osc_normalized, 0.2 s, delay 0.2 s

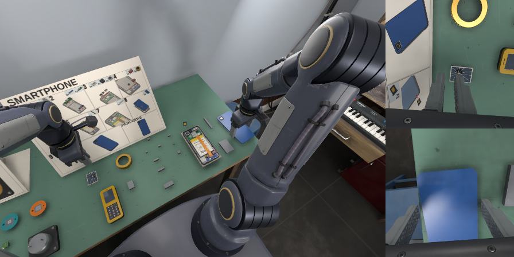R 311 -426 23, 0 0 -100, -8 100 0, 84. L 441 139 88, 0 -1 -100, -100 0 0, 12. Base. Camera 35 -37 638, 50 -29 -82, -50 -87 0

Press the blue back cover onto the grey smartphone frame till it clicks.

[0.002, 0.004, 0.000, 0.000, 0.000, 0.000, -0.28, 0.000, 0.000, 0.000, 0.000, 0.000, 0.000, 0.77, 0.000, 0.000, 0.000]
